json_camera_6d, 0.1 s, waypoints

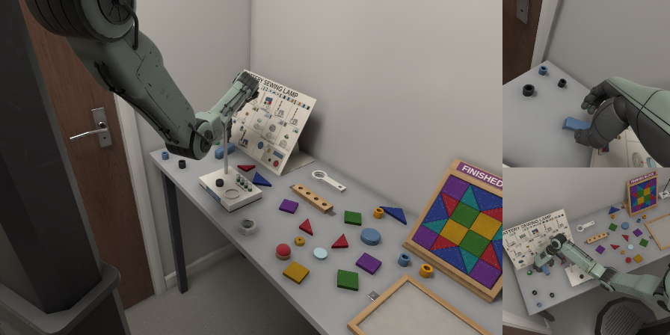R -113 -122 1291, -3 84 54, -59 -45 67, 46, tips 19 24 148, 31 89 150, 8 88 150, -13 48 79. Base. Camera 704, 2 -84 -54
{"arm": {"position": [-0.113, -0.122, 1.291], "rotation": [-0.807, 0.297, -0.511, -0.590, -0.454, 0.668], "gripper": 0.046, "thumb": [0.019, 0.024, 0.148], "index": [0.031, 0.089, 0.150], "middle": [0.008, 0.088, 0.150], "ring": [-0.013, 0.048, 0.079]}, "base": [0.000, 0.000, 0.000]}

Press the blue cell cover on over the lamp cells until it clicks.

{"arm": {"position": [-0.109, -0.122, 1.302], "rotation": [-0.757, 0.338, -0.559, -0.653, -0.427, 0.626], "gripper": 0.046, "thumb": [0.019, 0.025, 0.149], "index": [0.031, 0.088, 0.150], "middle": [0.008, 0.088, 0.150], "ring": [-0.013, 0.048, 0.079]}, "base": [0.000, 0.000, 0.000]}
